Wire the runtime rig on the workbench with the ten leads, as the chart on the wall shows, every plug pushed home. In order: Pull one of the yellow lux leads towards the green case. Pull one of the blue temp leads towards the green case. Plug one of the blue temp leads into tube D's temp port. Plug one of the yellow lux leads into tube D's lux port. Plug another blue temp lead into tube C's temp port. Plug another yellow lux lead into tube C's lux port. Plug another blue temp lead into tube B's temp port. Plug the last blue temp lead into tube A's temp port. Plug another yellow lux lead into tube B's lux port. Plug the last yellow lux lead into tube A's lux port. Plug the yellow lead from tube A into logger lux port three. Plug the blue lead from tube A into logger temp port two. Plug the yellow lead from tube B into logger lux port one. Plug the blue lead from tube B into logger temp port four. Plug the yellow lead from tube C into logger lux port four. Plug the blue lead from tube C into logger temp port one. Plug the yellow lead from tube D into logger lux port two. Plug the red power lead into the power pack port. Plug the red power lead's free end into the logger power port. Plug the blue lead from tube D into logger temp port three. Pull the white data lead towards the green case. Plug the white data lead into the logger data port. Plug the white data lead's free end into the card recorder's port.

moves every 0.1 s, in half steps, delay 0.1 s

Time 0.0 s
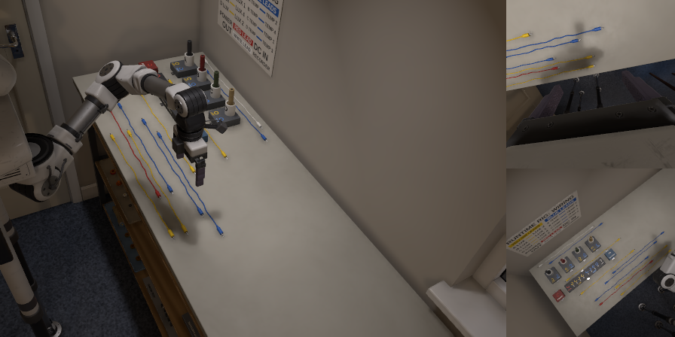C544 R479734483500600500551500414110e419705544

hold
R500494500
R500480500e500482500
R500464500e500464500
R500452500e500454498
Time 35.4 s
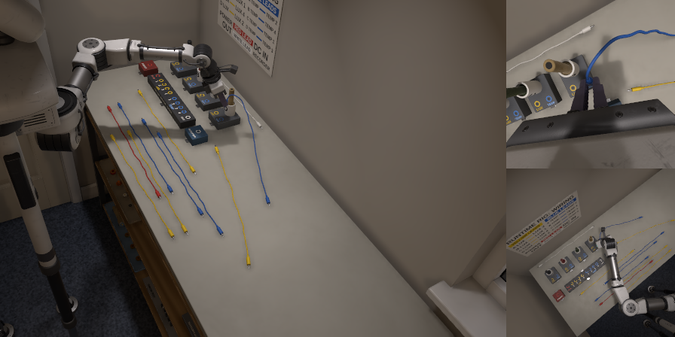C544 R500770613540591514532501405010e387718596

R477506512509472480500
R484514515511472480500
R494522515511472482500e480512499
R506534513510478486500e498516500
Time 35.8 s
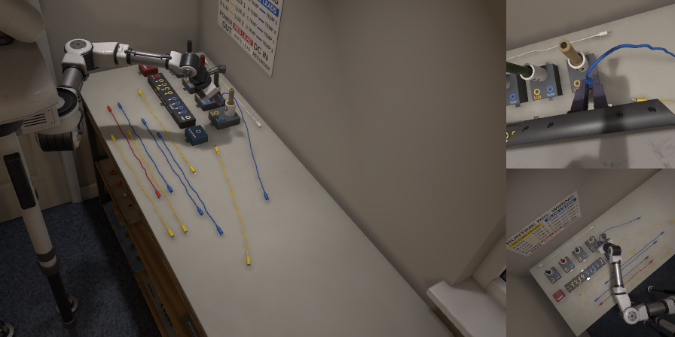C544 R496771616548583529552500414010e377720596

R513542508506484489500
R511538504
R504530501
R500516502502498500500
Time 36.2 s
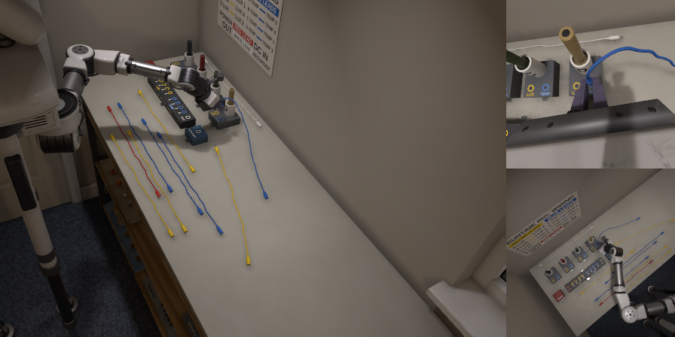C544 R498779618551577539562499421010e378725596

hold
hold
hold
R502512498498500500500
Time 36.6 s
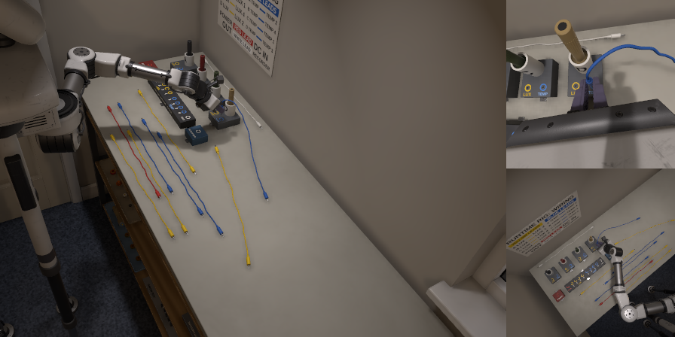C544 R498781618550576540563500422010e378727596

R502524498
R502522498
R500512500
R500508500
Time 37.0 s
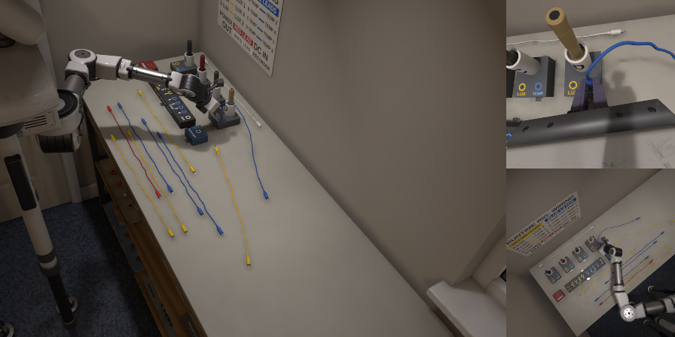C544 R498785617550577540563500422010e378729596

R500508500
R500508500
R500508500
hold
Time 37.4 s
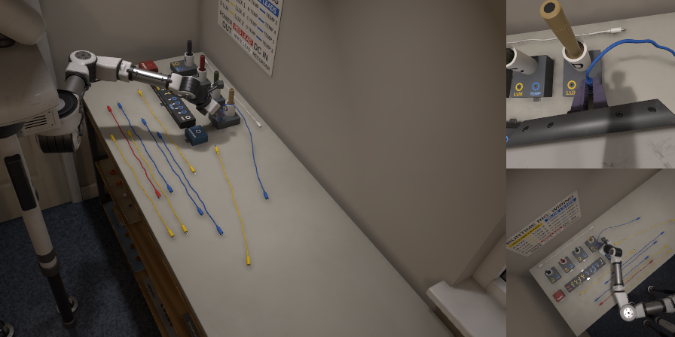C544 R498787617550577540562499422010e378730596

R500504500498500502500
hold
hold
hold
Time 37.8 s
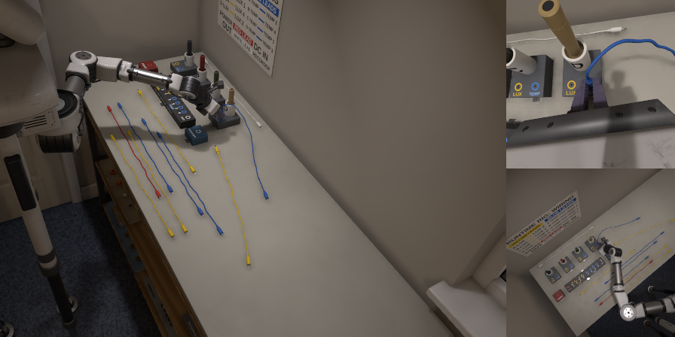C544 R498787617550577540562499422010e379730596

R498514498
R498522498
R498528498
R498528498e502508500
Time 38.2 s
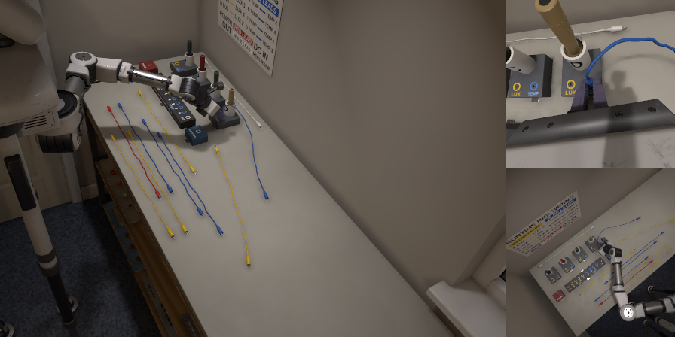C544 R498788617551576540562500422010e378732596

R498528498e502504500
Re502500500
R500512500
R500506500
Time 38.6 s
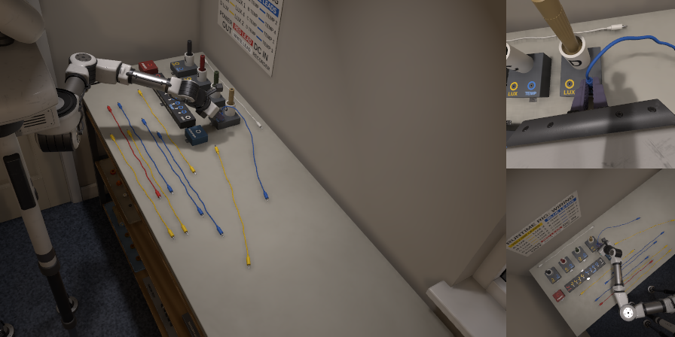C544 R498789617551576540562499422010e378732596

R500502500499500504500
R500498500
hold
hold
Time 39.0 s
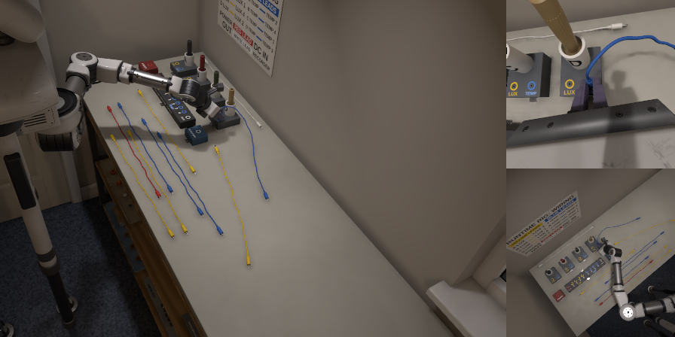C544 R498789617550577540562500422010e379731596

R500498500500500500511
hold
hold
hold
hold
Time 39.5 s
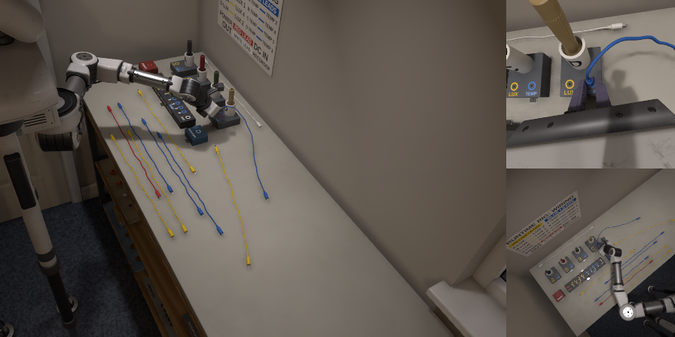C544 R498789617550577540562500422021e379731596

hold
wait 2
R488484490
R475462480
R461440472
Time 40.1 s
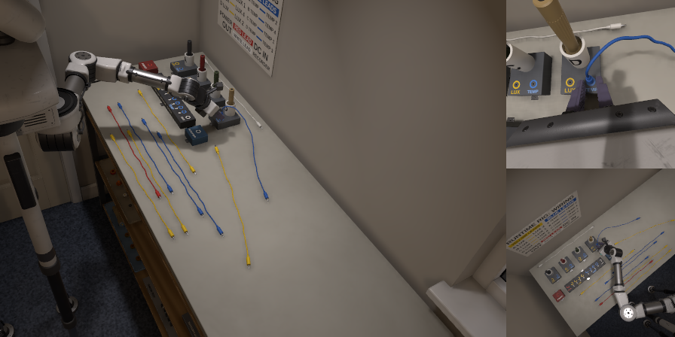C544 R497787616550577540562500422021e378731596

R454428465
R456432464e456452493
R465444471e469456493
R479468483e481476495
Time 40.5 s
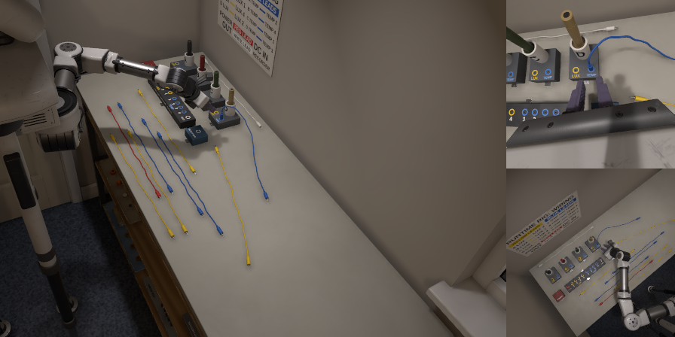C544 R487772609550577540562500422021e369723595

R493490495
hold
hold
hold
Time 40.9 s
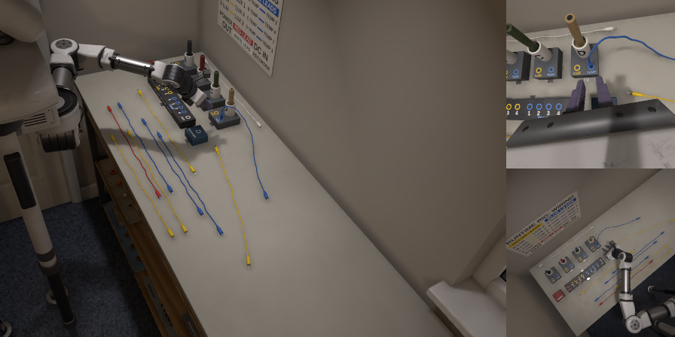C544 R486770608550577540562500422021e366719594

B498504500
B494510500
B490518500
B486525500
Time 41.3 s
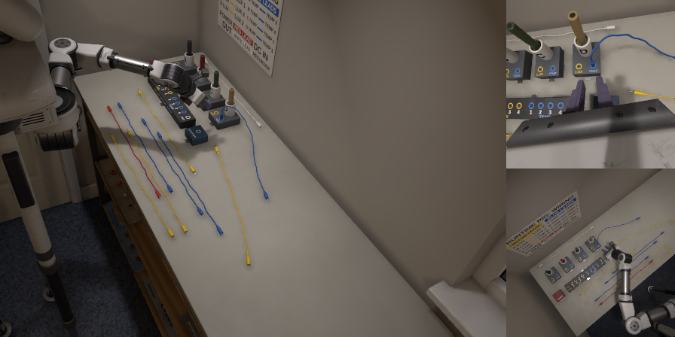C544 R483770609550577540562500422021e365719595

B483531500
B480535500
B479537500
B478539500
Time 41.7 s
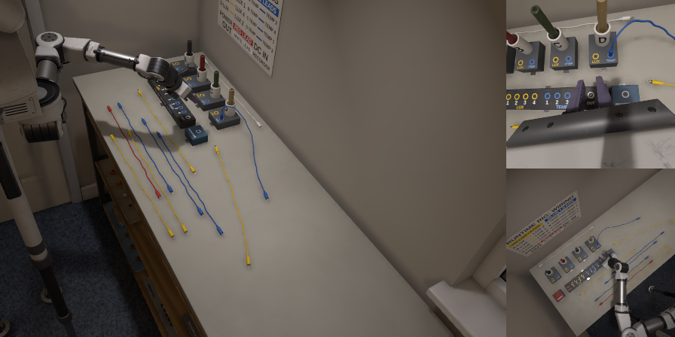C544 R469770617550577540562500422021e352719603

B478539500
B479538500
B481535500
B483531500
